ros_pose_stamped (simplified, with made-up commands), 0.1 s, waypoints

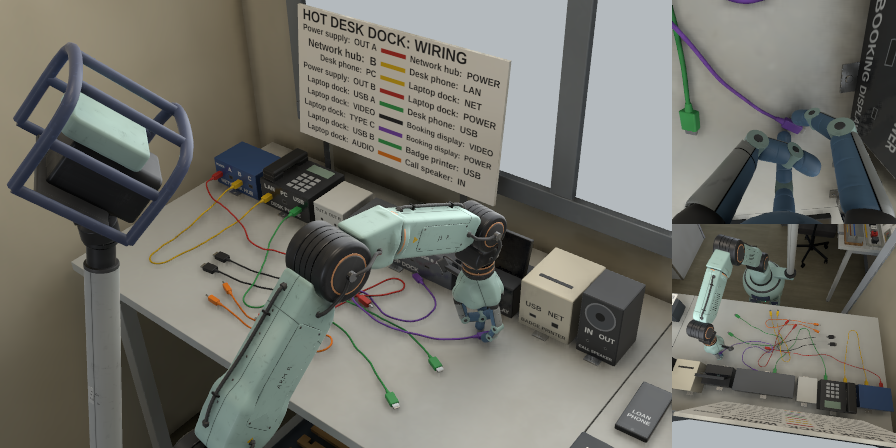R 573 -94 18, 2 -1 -100, 77 -63 2, 28, tips 0 29 102, 16 9 146, -16 10 146. Base. Camera -501 -759 1179, 59 56 -58, 65 -76 -7
pose: {position: {x: 0.5726, y: -0.0945, z: 0.0182}, orientation: {x: 0.903, y: 0.429, z: 0.004, w: 0.010}}
gripper: {position: 0.0283}
thumb: {thumb_x: 0.0000, thumb_y: 0.0285, thumb_z: 0.1022}
index: {index_x: 0.0164, index_y: 0.0094, index_z: 0.1463}
middle: {middle_x: -0.0164, middle_y: 0.0096, middle_z: 0.1463}
base: {forward: 0.0000, left: 0.0000, turn_left: 0.000}

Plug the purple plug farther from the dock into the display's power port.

pose: {position: {x: 0.5726, y: -0.0945, z: 0.0142}, orientation: {x: 0.903, y: 0.429, z: 0.004, w: 0.010}}
gripper: {position: 0.0282}
thumb: {thumb_x: 0.0000, thumb_y: 0.0283, thumb_z: 0.1007}
index: {index_x: 0.0165, index_y: 0.0096, index_z: 0.1462}
middle: {middle_x: -0.0165, middle_y: 0.0098, middle_z: 0.1463}
base: {forward: 0.0000, left: -0.0003, turn_left: 0.000}
